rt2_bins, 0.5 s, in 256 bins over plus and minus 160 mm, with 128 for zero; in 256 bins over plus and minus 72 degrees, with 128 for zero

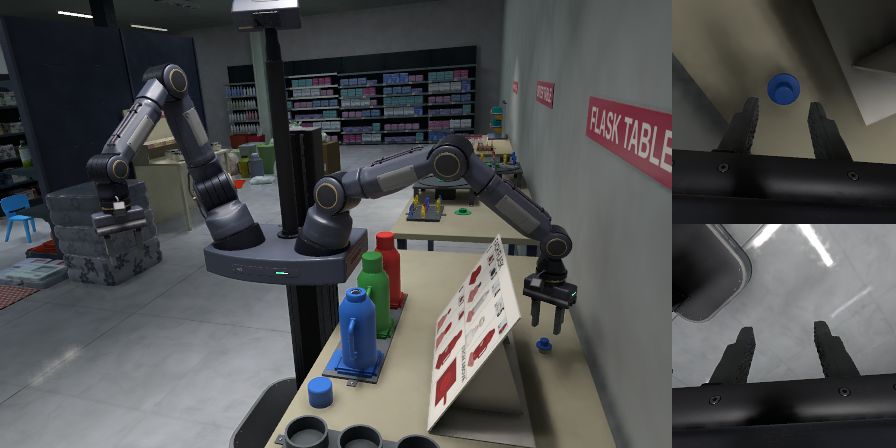R 404 -247 307, 0 0 -100, 82 -57 0, 53. L 122 753 78, 0 0 -100, -52 -85 1, 44. Base. Camera 1210 600 690, -90 -32 -30, -32 95 -6

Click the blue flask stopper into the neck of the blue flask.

0 128 128 128 128 128 128 132 129 128 128 128 128 137 163 128 128 128
